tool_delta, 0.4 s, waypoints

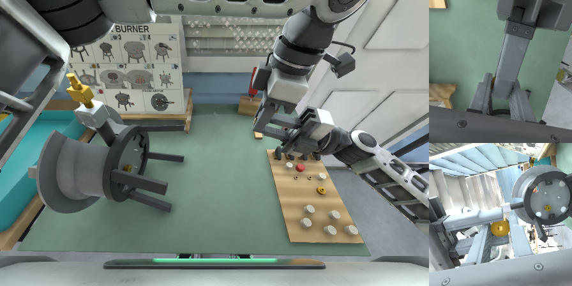R 105 227 235, -96 -14 23, -13 99 3, 25. L 102 222 237, -13 99 3, -22 0 -98, 25. Base. Head 0 52. Camera 497, 0 79 62, 100 0 0

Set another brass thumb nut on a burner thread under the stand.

R500500500500500500475 L500500500500500500519 B500500500 E501499
